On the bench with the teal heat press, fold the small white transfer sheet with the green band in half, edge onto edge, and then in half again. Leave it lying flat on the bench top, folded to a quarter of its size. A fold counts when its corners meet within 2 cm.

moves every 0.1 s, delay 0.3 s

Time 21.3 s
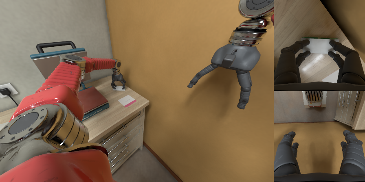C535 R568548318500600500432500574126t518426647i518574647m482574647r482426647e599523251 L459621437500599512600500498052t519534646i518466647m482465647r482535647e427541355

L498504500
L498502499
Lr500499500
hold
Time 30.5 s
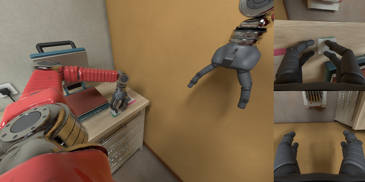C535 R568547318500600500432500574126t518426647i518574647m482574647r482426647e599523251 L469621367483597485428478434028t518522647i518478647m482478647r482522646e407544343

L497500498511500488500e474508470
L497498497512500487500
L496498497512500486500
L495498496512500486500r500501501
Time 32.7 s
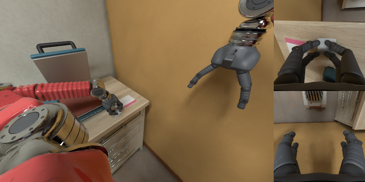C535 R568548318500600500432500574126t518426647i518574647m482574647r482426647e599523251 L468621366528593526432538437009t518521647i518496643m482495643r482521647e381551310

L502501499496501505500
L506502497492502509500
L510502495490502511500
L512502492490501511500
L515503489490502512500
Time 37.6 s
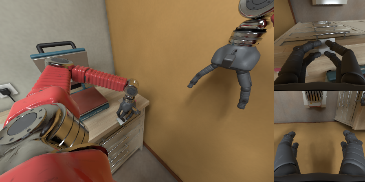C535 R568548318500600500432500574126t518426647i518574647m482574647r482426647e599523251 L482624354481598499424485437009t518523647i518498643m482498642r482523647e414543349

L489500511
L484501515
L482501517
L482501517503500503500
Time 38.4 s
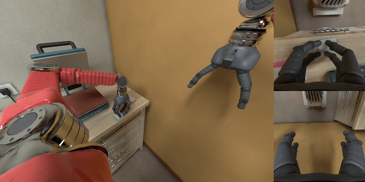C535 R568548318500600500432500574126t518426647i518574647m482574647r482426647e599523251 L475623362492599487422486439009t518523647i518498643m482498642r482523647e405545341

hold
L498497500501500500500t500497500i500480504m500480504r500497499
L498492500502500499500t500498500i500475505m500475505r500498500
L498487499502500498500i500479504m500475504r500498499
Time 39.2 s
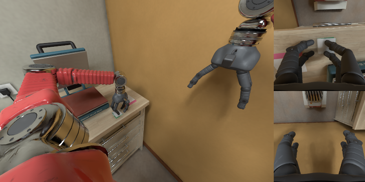C535 R568548318500600500432500574126t518426647i518574647m482574647r482426647e599523251 L472620364492599493422489438028t518521647i518476647m482475647r482521647e402545339

L499482499503502496500e491506490
L499489500502511498500e494505494
L500495500500522499500e500504499
L500498500500535500500
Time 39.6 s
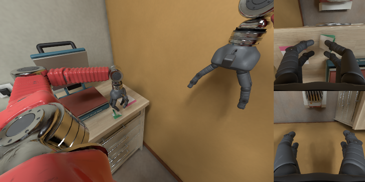C535 R568548318500600500432500574126t518426647i518574647m482574647r482426647e599523251 L472611364499600499422499437027t518521647i518478646m482478647r482521646e397546335

L499499499500544500500
L499499499500550500500
L499499499500552500500
L500499500500551500500
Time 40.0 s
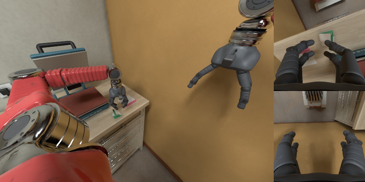C535 R568548318500600500432500574126t518426647i518574647m482574647r482426647e599523251 L472609364500600500404500471027t518521647i518478647m482478647r482522646e396548333

L500499500500549500500
L500499500500541500500e501502500
L499499499500532500500
L500499500500518500500
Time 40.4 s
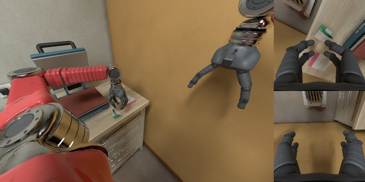C535 R568547318500600500432500574126t518426647i518574647m482574647r482426647e599523251 L472609364500600500409500542027t518521647i518478647m482478647r482522646e396547333

L499499499
hold
hold
hold
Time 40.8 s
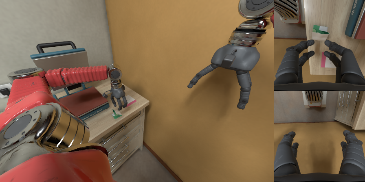C535 R568548318500600500432500574126t518426647i518574647m482574647r482426647e599523251 L472609364500600500432500574027t518521647i518478647m482478647r482522646e396547333

hold
L500499500
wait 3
L502506502501503500500
L504513504501505500500
L499512500500504500500
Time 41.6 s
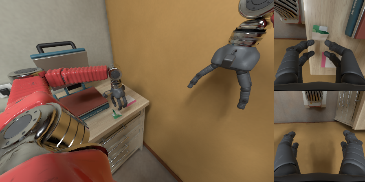C535 R568548318500600500432500574126t518426647i518574647m482574647r482426647e599523251 L472609364500600500432500573027t518521647i518478647m482478647r482522646e396547333

L493507494
L490504491
L490504492
L493504494
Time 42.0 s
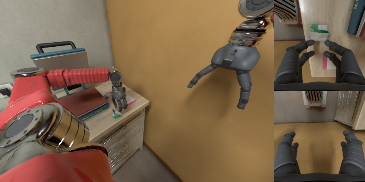C535 R568548318500600500432500574126t518426647i518574647m482574647r482426647e599523251 L472614365500600500436500577027t518521647i518478647m482478647r482522646e397547334

L495504495
L495504496
L495504497
L496505497
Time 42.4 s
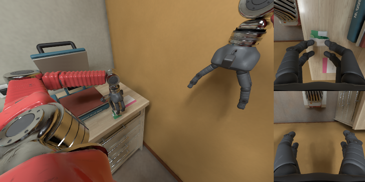C535 R568548318500600500432500574126t518426647i518574647m482574647r482426647e599523251 L469616362500600500436500577027t518521647i518478647m482478647r482522646e394548330

L496506497
L496506496
L497506497
L498506498e498503498
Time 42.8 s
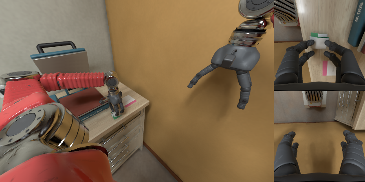C535 R568548318500600500432500574126t518426647i518574647m482574647r482426647e599523251 L467618361500600500436500577027t518521647i518478647m482478647r482522646e393548329

L498506498e499505498
L498506498e500503499
L499506499
hold
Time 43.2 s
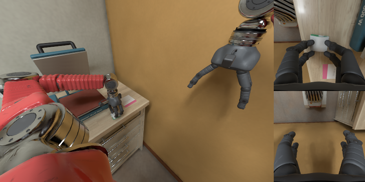C535 R568547318500600500432500574126t518426647i518574647m482574647r482426647e599523251 L466621360500600500436500577026t518521647i518478647m482478647r482522646e392548328

hold
hold
L500499500497500503500r500500501
L500496501494500506500i500499500
L502495502491500510500
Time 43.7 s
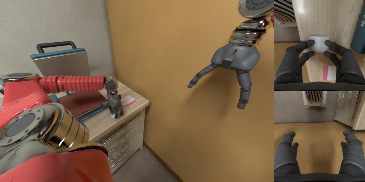C535 R568548318500600500432500574126t518426647i518574647m482574647r482426647e599523251 L466623360500600500436500577026t518521647i518479647m482478647r482522646e392549328

L504495503490500513500
L505494503488500515500
L505495504488500515500
L505495504488500515500
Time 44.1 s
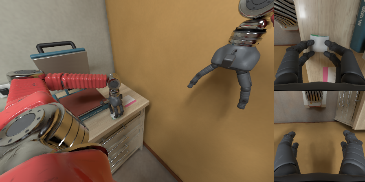C535 R568548318500600500432500574126t518426647i518574647m482574647r482426647e599523251 L466622360492599493436501577027t518521647i518478647m482478647r482521647e396547333

L505496504488500515500
L506496504488500514500
L506495504490500512500
L504493503493501510500
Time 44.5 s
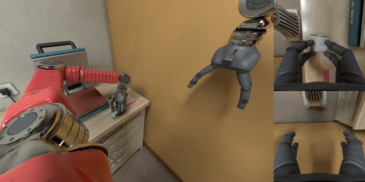C535 R568548318500600500432500574126t518426647i518574647m482574647r482426647e599523251 L468620361471593476436500577027t518521647i518478647m482478647r482522647e411543346

L502492502495501507500
L501493501
L500497500499500501500
hold
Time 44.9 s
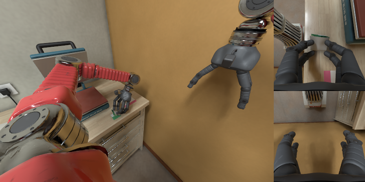C535 R568548318500600500432500574126t518426647i518574647m482574647r482426647e599523251 L469618362455581463436500577027t518521647i518478647m482478647r482522647e425542354

L499499499
hold
hold
hold
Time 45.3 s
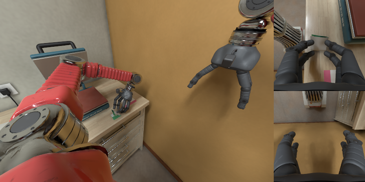C535 R568548318500600500432500574126t518426647i518574647m482574647r482426647e599523251 L470617363453579461436500577027t518521647i518478647m482478647r482522647e427542355

L498499496500502500500
L497500493500504500500
L494503493500504500500
L492505494501502499500
L492504494505500494500
L494501495509500488500
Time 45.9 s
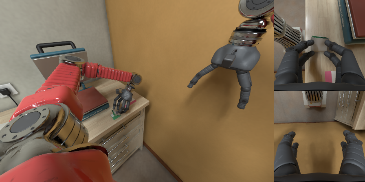C535 R568548318500600500432500574126t518426647i518574647m482574647r482426647e599523251 L469617361451579462439500579027t518521647i518478647m482478647r482522647e426542355

L494500495510500486500
L494500496510500485500
L495501496510500485500
L495501496511500486500
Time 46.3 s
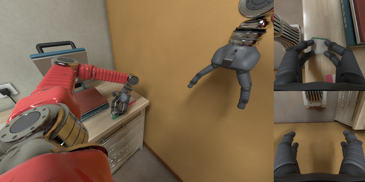C535 R568548318500600500432500574126t518426647i518574647m482574647r482426647e599523251 L467619359458585468440500580027t518521647i518478647m482478647r482522647e418543351

L495502496511500486500
L495502496511500485500e469512468
L495503496510500485500e468514465
L496503497510500486500e473514466
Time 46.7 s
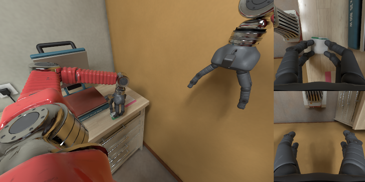C535 R568548318500600500432500574126t518426647i518574647m482574647r482426647e599523251 L465620358477596483440500580027t518521647i518478647m482478647r482522647e404545341

L498505498507500491500
L499506498
Lr500500499
L499503500
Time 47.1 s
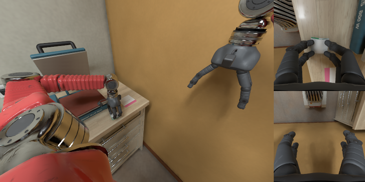C535 R568548318500600500432500574126t518426647i518574647m482574647r482426647e599523251 L464622357497600498440500580027t518521647i518478647m482478647r482522647e391550327

hold
hold
Lt500498500i500501500m500501500
Lt500495500i500504500m500505500r500496501
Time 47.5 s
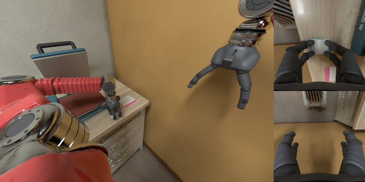C535 R568548318500600500432500574126t518426647i518574647m482574647r482426647e599523251 L464623357501600501440500580027t519521647i518478646m482479646r482522646e389551324

hold
Lt500495499i500504500
Lt500494500i500505500m500501500r500494500
Lt500494500i500505500
Li500505500r500494500
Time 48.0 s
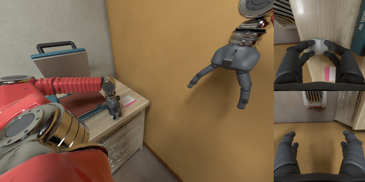C535 R568548318500600500432500574126t518426647i518574647m482574647r482426647e599523251 L464623358501600501440500580023t519519647i518480647m482479647r482521647e389551325

Lt500494500i500506500r500494500
Lt500495499i500502499r500493499
Lt500497499i500503499m500502500r500497499
Lt500491496i500513495m500512496r500488495
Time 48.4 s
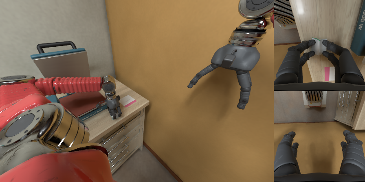C535 R568548318500600500432500574126t518426647i518574647m482574647r482426647e599523251 L464623358501600501440500580017t519515647i518482647m482479647r482517647e389551325

Lt500486494i500522491m500521492r500480491
Lt500483492i500527488m500526489r500475488
Li500521490m500519492r500482491
hold
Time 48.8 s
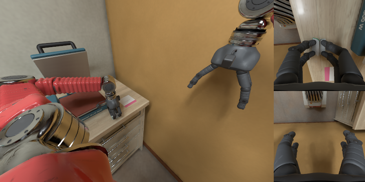C535 R568548318500600500432500574126t518426647i518574647m482574647r482426647e599523251 L464623358501600501440500580008t519510646i518486646m482483645r482510645e390551325

hold
L499501500t500487493
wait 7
L499500499
hold
hold
Lt500505500i500497501m500493502r500506502
Lt500510502i500493502m500492503r500507502
L499500500
Lt500511502i500492502m500492502r500507501
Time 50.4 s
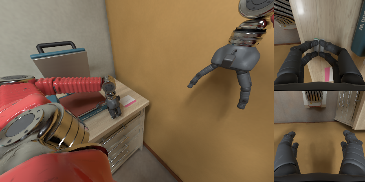C535 R568548318500600500432500574126t518426647i518574647m482574647r482426647e599523251 L464623357501600501440500580000t519507645i518491644m482489644r482505643e390550325

Lt500508500i500493501m500492501r500507501
Lt500506500i500493501r500507501
Li500494501r500508502
Lr500508502
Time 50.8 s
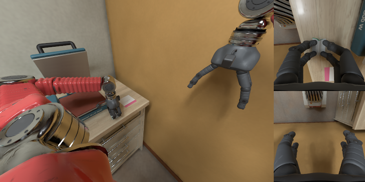C535 R568548318500600500432500574126t518426647i518574647m482574647r482426647e599523251 L464623358501600501440500580015t519517647i518485646m482484646r482511645e390550325

Lr500508501
Lr500506501
hold
hold
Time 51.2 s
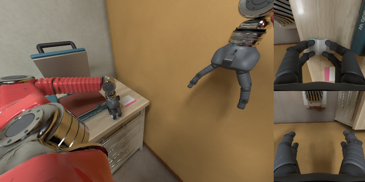C535 R568548318500600500432500574126t518426647i518574647m482574647r482426647e599523251 L464623358501600501440500580026t519523646i518480646m482480645r482517645e389550325

L499499499
L499498499
L500497499
L500496499
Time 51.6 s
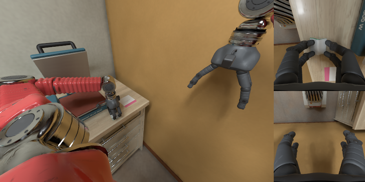C535 R568548318500600500432500574126t518426647i518574647m482574647r482426647e599523251 L464623358501600501440500580027t519523646i518480646m482480645r482522646e389550324

L500494499i500499500
L499493500
L499492500
L499491500
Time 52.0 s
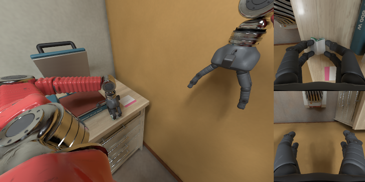C535 R568548318500600500432500574126t518426647i518574647m482574647r482426647e599523251 L464622357500600500440500580028t519523646i518478647m482478646r482522646e390550325

L500488499
L500486499
L500484500
L499484500
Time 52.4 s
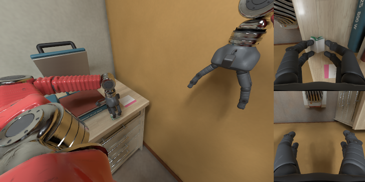C535 R568548318500600500432500574126t518426647i518574647m482574647r482426647e599523251 L464619357500600500440500580029t519523647i518477647m482477646r482522646e389550324

L500489500
hold
hold
hold
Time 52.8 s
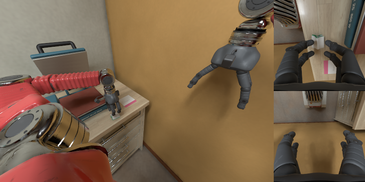C535 R568548318500600500432500574126t518426647i518574647m482574647r482426647e599523251 L464613357500600500440500580029t519523647i518477647m482477646r482522646e389550324

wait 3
L499499499502499497500t500497500i500504500m500503500r500497500
L499500498504499495500t500495500i500505500m500504500r500496500
L499500497505498493500i500505500e490510482
L500500497505498493500t500495500i500505500m500504500r500496500
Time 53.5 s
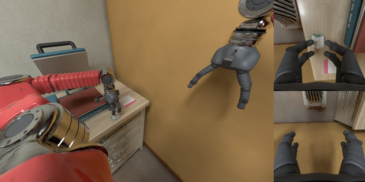C535 R568548318500600500432500574126t518426647i518574647m482574647r482426647e599523251 L464612357500600500440500580029t519523647i518477647m482477646r482522646e389550324

L500500498506499493500t500495500i500505500m500504500r500496500
L499501498506499493500t500495500i500505500m500504500r500496500
L499501498505498493500t500495500i500505500m500504500r500496500
L499501498505498493500t500495500i500505500m500504500r500496500
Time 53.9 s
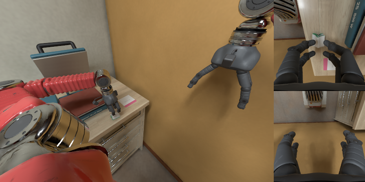C535 R568547318500600500432500574126t518426647i518574647m482574647r482426647e599523251 L464613357509599507438500578019t519518646i518482647m482481646r482518646e385553317

L500501498505499493500t500495500i500505500m500504500r500496500
L500501498505499494500t500495500i500505500m500504500r500496500
L499504498t500495500i500505500m500504500r500496500e495506487
L499508499t500496500i500505500m500504500r500496500e499506495
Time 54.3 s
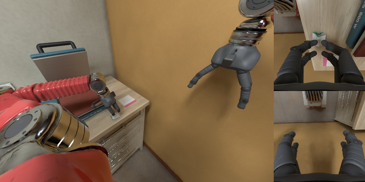C535 R568547318500600500432500574126t518426647i518574647m482574647r482426647e599523251 L465613357518597515436500577007t519511646i518488647m482486646r482514646e381556309

L500509500500500499500t500497500m500504500r500496500e501503499
L500508500m500504500r500496500
L500507499t500495499i500506499m500504500r500496500
L500506499t500494499i500507499m500504500r500495500
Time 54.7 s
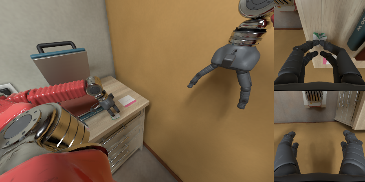C535 R568548318500600500432500574126t518426647i518574647m482574647r482426647e599523251 L465616356523595520436500577000t519506647i518492647m482490646r482510646e380558304

L499505500m500505500r500495500
L499504500m500506499r500494499
L500504500m500507499r500494499
L500504500t500484492i500525487m500520489r500479489
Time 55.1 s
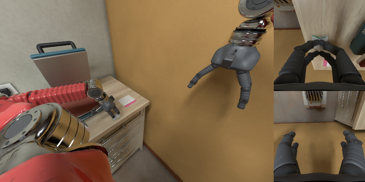C535 R568548318500600500432500574126t518426647i518574647m482574647r482426647e599523251 L465619356524595520436501577000t519505647i518493648m482493647r482507647e380558304

Lt500472482i500541471m500537474r500463473
Lt500463473i500550456m500546459r500453458
Lt500464473r500454459
L499501500m500545461
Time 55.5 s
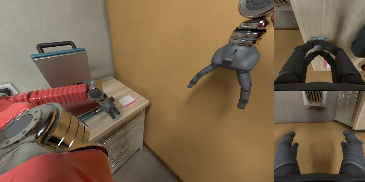C535 R568548318500600500432500574126t518426647i518574647m482574647r482426647e599523251 L465621356524595520436501577000t519505648i518494649m482494648r482506648e380558304

L499500500r500455460
L499498500
L499496500
L499495499
L500494499
L500493500e500503499
L500492500
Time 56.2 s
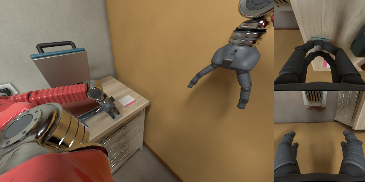C535 R568548318500600500432500574126t518426647i518574647m482574647r482426647e599523251 L465620356524595520436501577000t519502647i518494648m482495647r482504647e380557304

L499491500
L499488499
L500487499
hold
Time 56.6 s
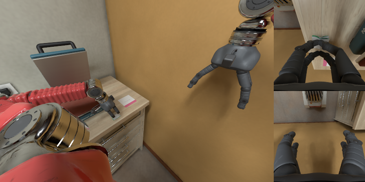C535 R568548318500600500432500574126t518426647i518574647m482574647r482426647e599523251 L465618356524595520436500577000t519502647i518494648m482495647r482504647e380558303

L500496500
hold
Lt500502500i500501499m500499500r500501500
Lt500503500
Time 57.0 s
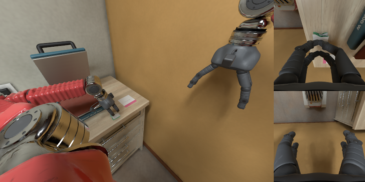C535 R568547318500600500432500574126t518426647i518574647m482574647r482426647e599523251 L465614356524595520436500577000t519502647i518494648m482495647r482504647e379557303

L501496500t500505500i500498499m500497500r500503500
L504489500t500513501i500488500m500488501r500512501
L509480499t500526500i500475500m500474500r500526500e504501510
L514471499t500530499i500470499m500470499r500530499e507500517
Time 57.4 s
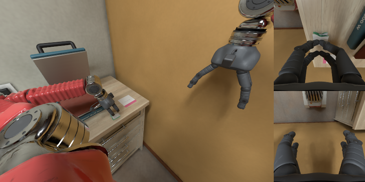C535 R568548318500600500432500574126t518426647i518574647m482574647r482426647e599523251 L465614356524595520436500577000t519506647i518493648m482493647r482507648e379557303

L519466499e510496524
L524465499e514492531
L525467498i500495499e517491533
L521473498t499500500m500499500
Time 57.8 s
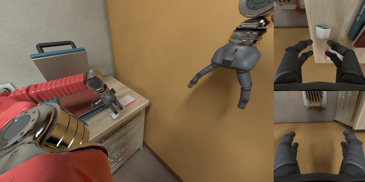C535 R568547318500600500432500574126t518426647i518574647m482574647r482426647e599523251 L469605356524595520436500576047t519533647i518469648m482469647r482530648e381557307

L514482499t500499500
L507490499i500501500r500499500
hold
hold
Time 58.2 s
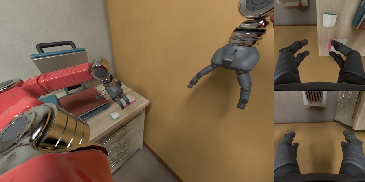C535 R568548318500600500432500574126t518426647i518574647m482574647r482426647e599523251 L478593355524595520436500577061t518539646i518461647m482462646r482538647e387554320

L499499500
hold
hold
hold
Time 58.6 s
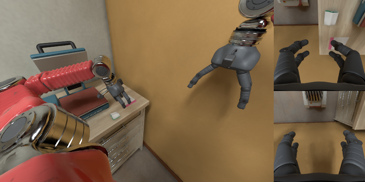C535 R568548318500600500432500574126t518426647i518574647m482574647r482426647e599523251 L480592355524595520436500577060t519538646i518462647m482462647r482538647e388553322

hold
hold
hold
hold
